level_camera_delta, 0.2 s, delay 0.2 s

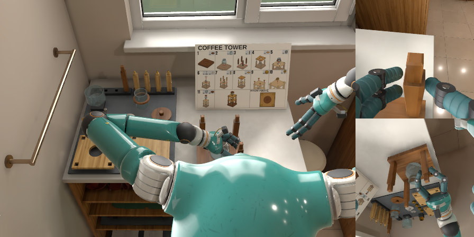R 355 838 763, -51 84 19, -35 0 -94, 126, tips 0 -75 146, 12 74 147, -12 74 147. L 189 1035 784, 84 54 7, 7 2 -100, 24, tips 0 20 145, 12 -22 147, -12 -21 146. Base. Camera 1971, -3 74 68, 100 4 0

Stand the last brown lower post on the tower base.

R500500500 L494497500500500500510t500506500i500497500m500497500 B500500500
